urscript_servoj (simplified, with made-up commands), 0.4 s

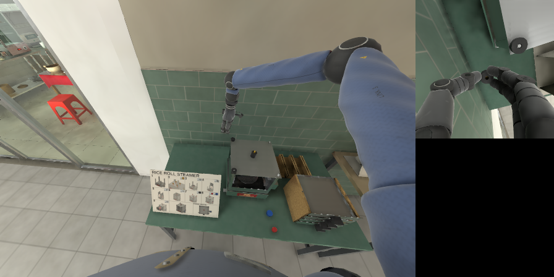R joints 100 17 -120 81 -64 14 -3, 880 -63 317, 0 1 -100, -92 38 0, 13, tips 0 -18 175, 15 14 176, -15 22 178. Torso joints 896. Base. Camera 140 4 973, 70 7 -72, 10 -100 0
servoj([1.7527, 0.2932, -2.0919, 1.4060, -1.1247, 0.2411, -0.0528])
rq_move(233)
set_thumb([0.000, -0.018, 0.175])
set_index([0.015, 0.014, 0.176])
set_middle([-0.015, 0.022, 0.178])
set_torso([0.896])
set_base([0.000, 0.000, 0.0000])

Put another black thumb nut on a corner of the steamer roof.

servoj([1.8376, 0.3518, -2.1735, 1.5003, -1.0762, 0.2803, -0.4563])
rq_move(255)
set_thumb([0.000, 0.006, 0.163])
set_index([0.015, 0.003, 0.172])
set_middle([-0.015, -0.004, 0.167])
set_base([0.000, 0.000, -0.0001])
